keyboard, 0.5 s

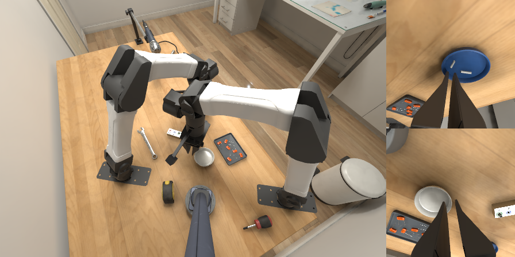R -9 548 244, 1 100 1, -92 1 39, 15. L 19 598 464, 26 96 -14, 49 -1 87, 7. Camera 631, 0 85 53, 100 0 0

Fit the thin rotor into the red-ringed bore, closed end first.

L> d2 f4 w1 q2
